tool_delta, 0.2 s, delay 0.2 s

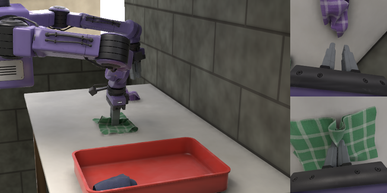R -115 534 1537, -7 98 18, -35 -19 92, 6. L -41 428 1866, 9 99 4, 79 -10 61, 20. Base. Camera 550, 0 27 96, 100 -1 0

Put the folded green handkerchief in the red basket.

R500500469439500500499 L500500500
